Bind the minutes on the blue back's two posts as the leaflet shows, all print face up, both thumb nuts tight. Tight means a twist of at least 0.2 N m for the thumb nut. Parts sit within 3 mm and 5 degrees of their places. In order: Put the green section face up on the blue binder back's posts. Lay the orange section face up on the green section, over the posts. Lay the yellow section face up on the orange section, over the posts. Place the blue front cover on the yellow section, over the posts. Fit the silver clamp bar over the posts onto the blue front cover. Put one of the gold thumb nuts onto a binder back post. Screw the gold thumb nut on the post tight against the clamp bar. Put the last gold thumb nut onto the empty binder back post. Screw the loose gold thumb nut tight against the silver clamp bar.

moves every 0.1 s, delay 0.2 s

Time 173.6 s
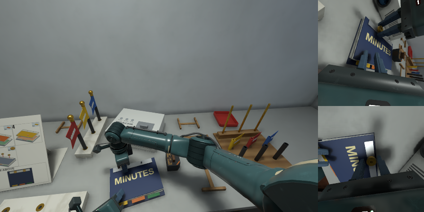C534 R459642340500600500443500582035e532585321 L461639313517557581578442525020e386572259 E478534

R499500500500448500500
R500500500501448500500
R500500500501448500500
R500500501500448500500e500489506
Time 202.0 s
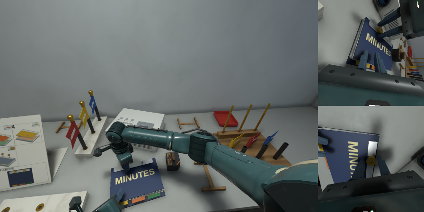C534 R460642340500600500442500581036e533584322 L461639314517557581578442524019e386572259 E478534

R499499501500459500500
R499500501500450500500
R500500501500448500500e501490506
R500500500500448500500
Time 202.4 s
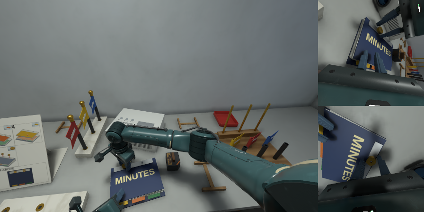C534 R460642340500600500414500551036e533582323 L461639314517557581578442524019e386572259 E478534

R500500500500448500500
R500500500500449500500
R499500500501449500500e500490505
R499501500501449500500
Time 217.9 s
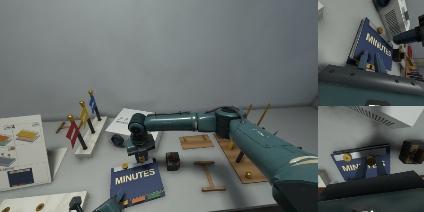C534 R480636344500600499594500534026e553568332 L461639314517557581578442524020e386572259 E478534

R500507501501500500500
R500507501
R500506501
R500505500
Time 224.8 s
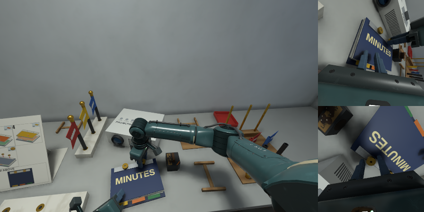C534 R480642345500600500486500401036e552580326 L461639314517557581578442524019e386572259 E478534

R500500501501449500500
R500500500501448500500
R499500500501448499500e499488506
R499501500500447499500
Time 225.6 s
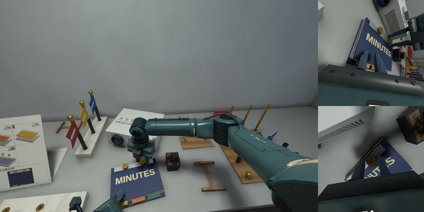C534 R480641345500600500597500476036e552573330 L461639314517557581578442524020e386572259 E478534

R500500501500449500500
R500500500500449500500
R500501500501452500500e499492503
R499500501501470500500
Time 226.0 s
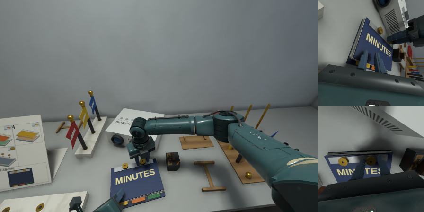C534 R480642345500600500580500560036e552570331 L461639314517557581578442524019e386572259 E478534

hold
hold
hold
R500501500500500500464
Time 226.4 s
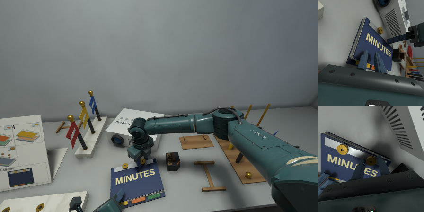C534 R480642345500600500561500579036e552568332 L461639314517557581578442524019e386572259 E478534

hold
hold
R500500500
hold
hold
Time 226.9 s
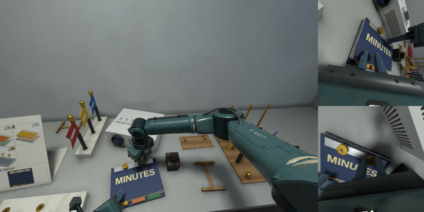C534 R480642345500600500561500579024e552568332 L461639314517557581578442524019e386572259 E478534

R500500500499512500500
R500500500499533500500
R500500500499547500500
R500500500499551500500
R500500500499552500500
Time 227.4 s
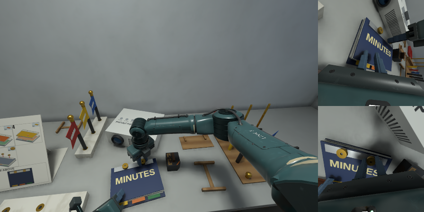C534 R480642345500600500583500555024e552570331 L461639314517557581578442524019e386572259 E478534

R500500500499552501500e501505498
R500500500499551501500
R500500500499552501500
R500500500499552501500
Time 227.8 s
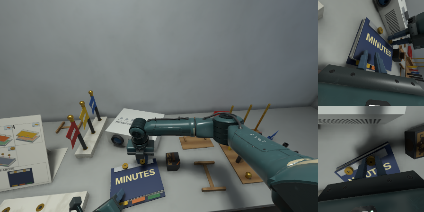C534 R480642345500600500598500480024e552573330 L461639314517557581578442524019e386572259 E478534

R500500500499552500500
R500500500499552500500
R500500500499551501500e501506497
R500500500499552500500
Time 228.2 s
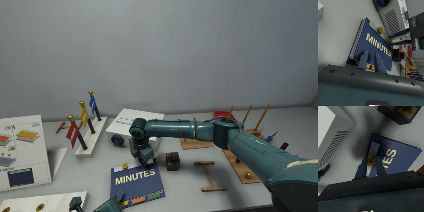C534 R480642345500600500563500422024e552576328 L461639314517557581578442524019e386572259 E478534

R500500500499552500500
R500500500499552501500
R500500500499552501500
R500500500499552500500
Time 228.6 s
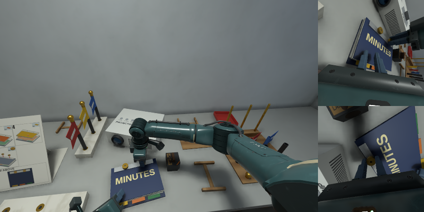C534 R480642345500600500481500402024e552581326 L461639314517557581578442524019e386572259 E478534

R500500501499552500500e499508496
R501500501499552501500
R501500501499552501500
R501500501499552500500
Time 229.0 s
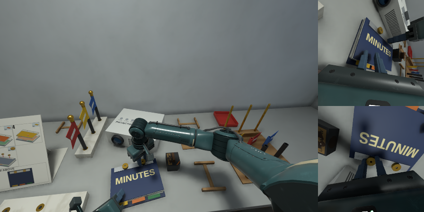C534 R479642345500600500423500436024e552584324 L461639314517557581578442524019e386572259 E478534

R501500501500552500500
R501500501500552500500
R501500501500552500500e498509492
R501500501500552501500
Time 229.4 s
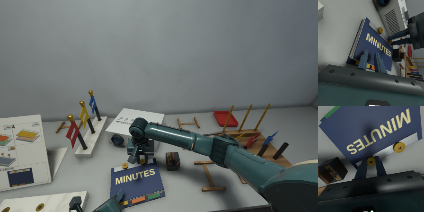C534 R479641345500600500402500519024e550590320 L461639314517557581578442524019e386572259 E478534

R501500501499552501500
R501500501499552500500
R501501501500552500500e495511490
R501501501500540500500
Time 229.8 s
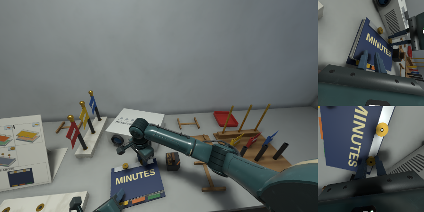C534 R479642345500600500445500583024e548595316 L461639314517557581578442524019e386572259 E478534

R501501501500519500500
hold
hold
R501501500500500500512
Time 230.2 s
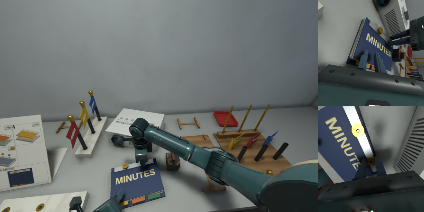C534 R479642345500600500488500599024e547597314 L461639314517556581578442524019e386572259 E478534

hold
hold
R499500500500499500500
R499500500500496500500
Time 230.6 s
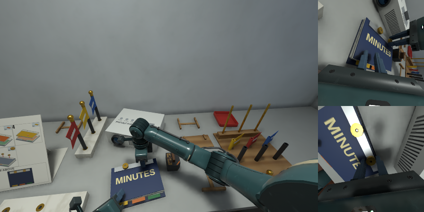C534 R480642345500600500489500599034e547597313 L461639314517557581578442524019e386572259 E478534

R499500500500478500500
R500500501500458500500
R500500501500449499500
R500500500501449500500e506486512
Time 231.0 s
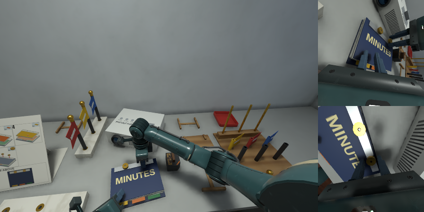C534 R479642345500600500466500594036e548595315 L461639314517557581578442524019e386572259 E478534

R500500500500448500500
R500500500500448500500
R499500500500449500500
R500500501500449500500
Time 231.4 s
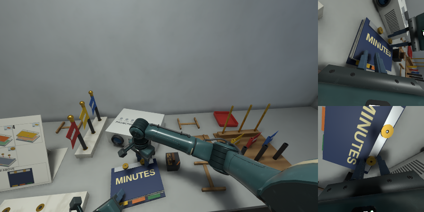C534 R480642345500600500409500542036e550590320 L461639314517557581578442524019e386572259 E478534

R500500501500448500500
R499500500501449500500e502487509
R499500500501449500500
R500500500500449499500
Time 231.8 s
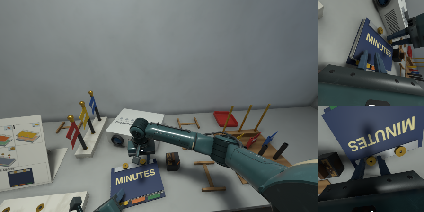C534 R480642345500600500406500466036e552585323 L461639314517557581578442524019e386572259 E478534

R500500500500448499500
R499500500500447500500
R500500500500448500500
R500500501501449500500
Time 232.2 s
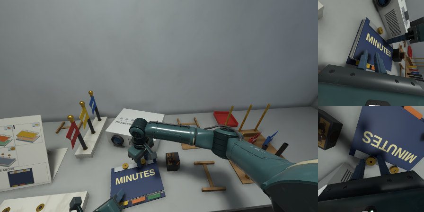C534 R480642345500600500458500409036e552581326 L461639314517557581578442524019e386572259 E478534

R499500500501449500500
R500500500500448500500e500489506
R500500500500448500500
R500500501501448500500
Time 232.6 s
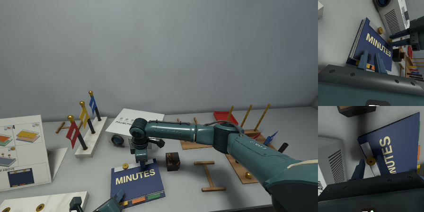C534 R479642345500600500524500403036e552578327 L461639314517557581578442524019e386572259 E478534

R499500500501448500500
R499500500501448499500
R500501500500448499500
R500500501500449500500e499490504
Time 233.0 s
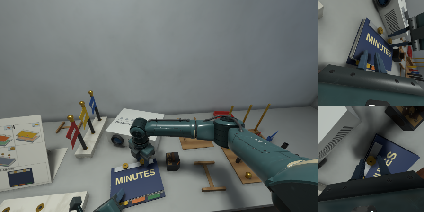C534 R480642345500600500591500458036e552573330 L461639314517557581578442524019e386572259 E478534

R500500500501448500500
R499500500501448500500
R500500500500449500500
R500500501500452500500
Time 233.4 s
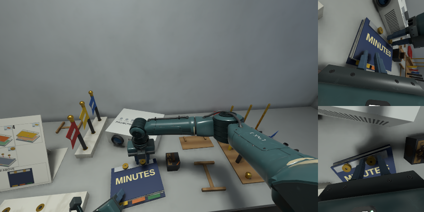C534 R480642345500600500594500534036e552570331 L461639314517557581578442524019e386572259 E478534

R500500500500470500500
R499500500500490500500
hold
hold
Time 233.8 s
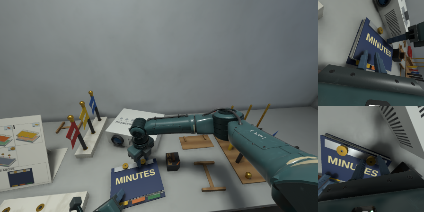C534 R480642345500600500562500579036e552568332 L461639314517557581578442524019e386572259 E478534

R500501500500500500464
R501501499500504500500
R501501499500522500500
R500501499499541500500e500503499
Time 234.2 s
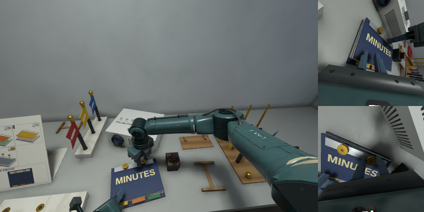C534 R480642345500600500563500578025e552568332 L461639314517557581578442524019e386572259 E478534

R500501499499550500500
R500501499499553500500
R500501499499552500500
R500501499499552501500
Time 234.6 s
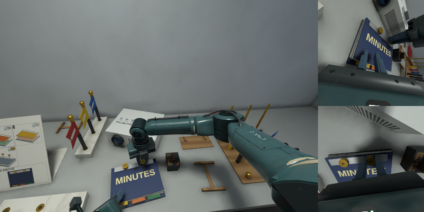C534 R480642345500600501598500519024e552571331 L461639314517557581578442524019e386572259 E478534

R500501499499552501500
R500501499499551501500e501506498
R500501500499552501500
R500501500499552501500
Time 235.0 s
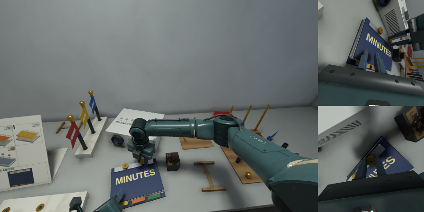C534 R480642345500600501583500444024e552574329 L461639314517557581578442524019e386572259 E478534

R500501500499552501500
R500501500499552501500
R500501500499552500500
R500501500499551500500
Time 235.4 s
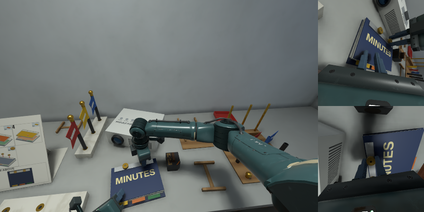C534 R480642345500600500529500404024e553577328 L461639314517557581578442524019e386572259 E478534

R500501500499552500500e500507496
R500501500499552501500
R500501500499552501500
R500501500499552501500
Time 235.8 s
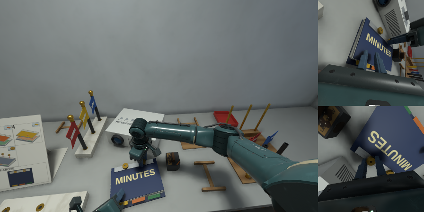C534 R480642345500600501444501417024e552581326 L461639314517557581578442524019e386572259 E478534

R500501500499552501500
R500501500499552501500
R500501500499552501500
R501501500499551501500e499509493
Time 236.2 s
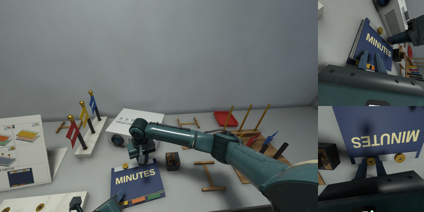C534 R480642345500600501402501481024e551587322 L461639314517557581578442524019e386572259 E478534

R501501500499552501500
R501501500499552501500
R501501500499552500500
R501501500500552500500e496511491
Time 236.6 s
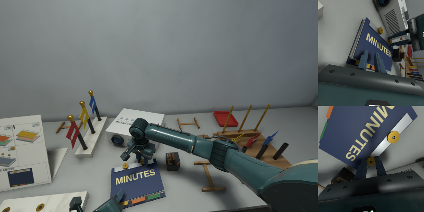C534 R480642345500600500417500555024e550591319 L461639314517557581578442524019e386572259 E478534

R501501500500552500500
R501501501499549500500
R501501501499530500500
R501501500500510500500
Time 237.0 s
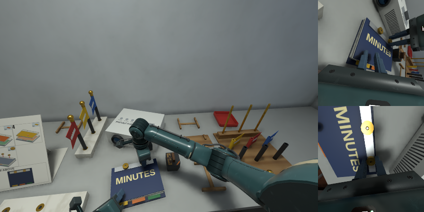C534 R480642345500600500479500598024e548596314 L461639314517557581578442524019e386572259 E478534

hold
R500501500500500500500
hold
R500501501500499500512
hold
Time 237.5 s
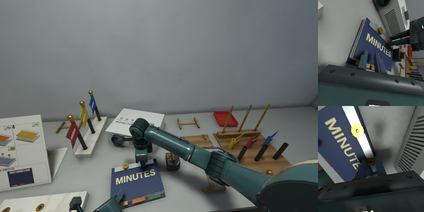C534 R480642345500600500488500599024e547597313 L461639314517557581578442524019e386572259 E478534

R500501501500500500500
hold
R499500500500496500500
R499500500500478500500
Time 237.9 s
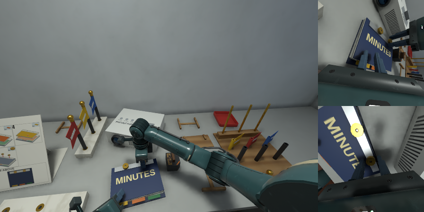C534 R480642345500600500488500599036e547597313 L461639314517557581578442524019e386572259 E478534

R500500500500459500500e507488511
R500500500500450500500
R500499501501448500500
R500500501501448500500
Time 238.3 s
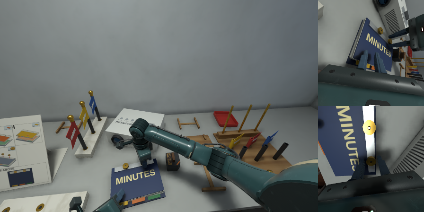C534 R480642345500600500441500581036e549593317 L461639314517557581578442524019e386572259 E478534

R499500500500449500500
R499500500500449500500
R500500500500448499500e503487510
R500500500500448499500
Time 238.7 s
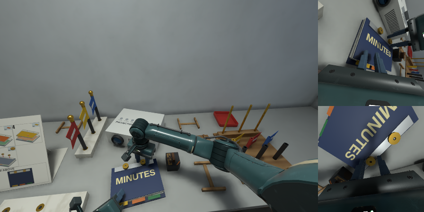C534 R480642345500600500401500515036e551589321 L461639314517557581578442524019e386572259 E478534

R500500501500448500500
R500500501500448500500
R499500500500448500500
R499500500501448500500
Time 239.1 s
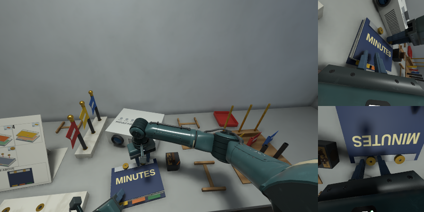C534 R480642345500600500420500441036e552584324 L461639314517557581578442524019e386572259 E478534

R500500500501448500500e501488507
R500500500500448500500
R500500501500449499500
R500501500501448499500
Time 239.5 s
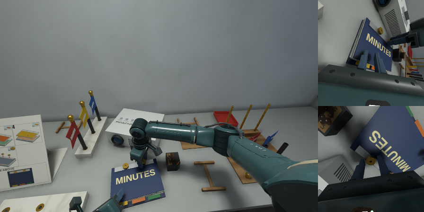C534 R480642345500600500485500401036e553579327 L461639314517557581578442524019e386572259 E478534

R499500500501448500500
R499500500500449500500
R499500500500449500500e499489505
R500500500500448500500
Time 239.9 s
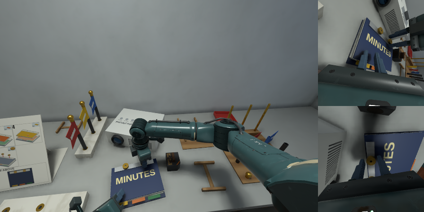C534 R480642345500600500560500420036e552576329 L461639314517557581578442524019e386572259 E478534

R500500501501448500500
R500500500501448500500
R500500500500449499500
R500500500500448499500
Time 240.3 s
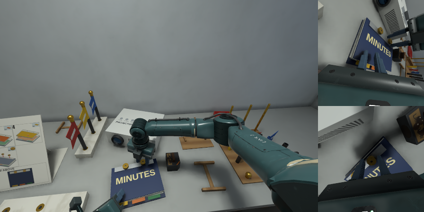C534 R480642345500600500597500476036e552573330 L461639314517557581578442524019e386572259 E478534

R499500501501448500500
R499501500501449500500
R500500500500452500500e500492503
R500500500500469500500
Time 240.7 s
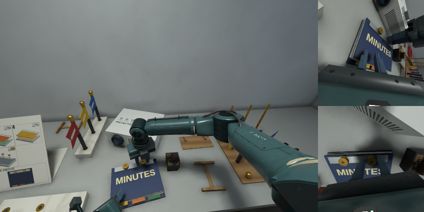C534 R480642345500600500581500559036e552569331 L461639314517557581578442524019e386572259 E478534

R500500501
hold
hold
hold
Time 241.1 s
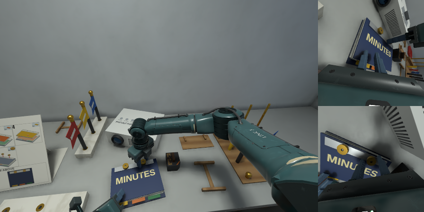C534 R480642345500600500562500579036e552568332 L461639314517557581578442524019e386572259 E478534

R500501500500500500464
R501501500500503500500
R501501500499522500500
R500501500499542500500
R500501500499549500500
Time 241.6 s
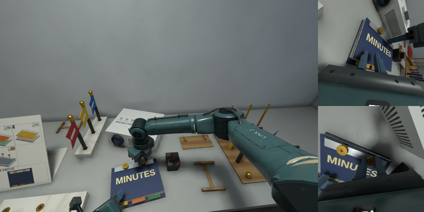C534 R480642345500600500572500569024e552568332 L461639314517557581578442524019e386572259 E478534

R500501500499551500500e501505498
R500501500499552500500
R500501500499553500500
R500501500499551501500
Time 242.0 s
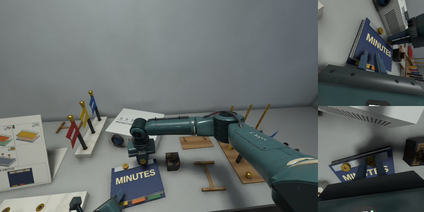C534 R480642345500600500600500500024e552571331 L461639314517557581578442524019e386572259 E478534

R500501500499552501500
R499501500499552500500
R499501500499552500500e500506497
R499501500500552501500
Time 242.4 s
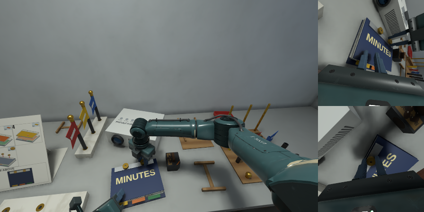C534 R480642345500600500577500436024e553574329 L461639314517557581578442524019e386572259 E478534

R499501500500551501500
R499501500499551501500
R499501500499552501500
R499501501499551501500
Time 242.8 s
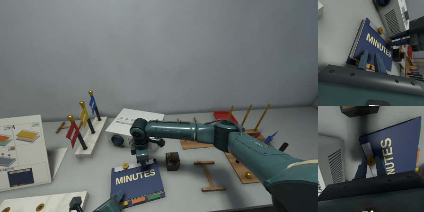C534 R480642345500600500500500400024e553579327 L461639314517557581578442524019e386572259 E478534

R499501501499551501500e500507496
R500501501500552500500
R500501501500552500500
R500501501499552501500
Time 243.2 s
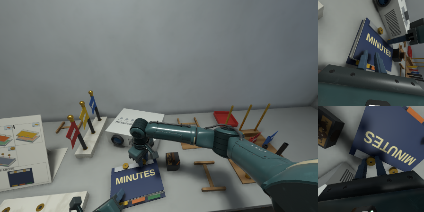C534 R480642345500600500437500423024e552581326 L461639314517557581578442524019e386572259 E478534

R500501501499552501500
R500501502500551500500
R501501502500552500500
R501501502500553500500e499509493
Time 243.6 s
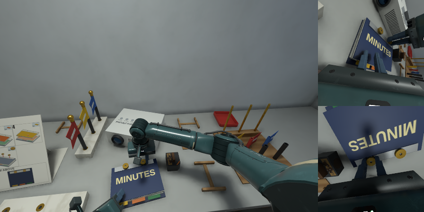C534 R480642344500600500400500499024e551588322 L461639314517557581578442524019e386572259 E478534

R501501502500552500500
R501501501500553501500
R502501501500552501500
R502501501499551500500
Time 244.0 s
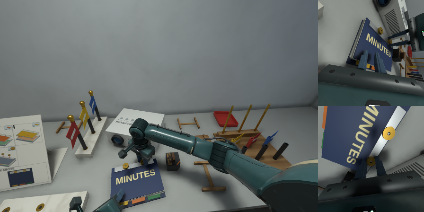C534 R480642344500600500430500571024e550592318 L461639314517557581578442524019e386572259 E478534

R502501501499548500500e496509492
R502501501500531500500
hold
hold
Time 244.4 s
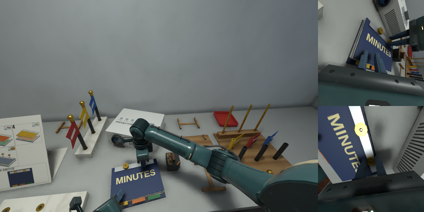C534 R480642345499600500484500599024e548596315 L461639314517556581578442524019e386572259 E478534

hold
R502501501500500499512
hold
hold
hold
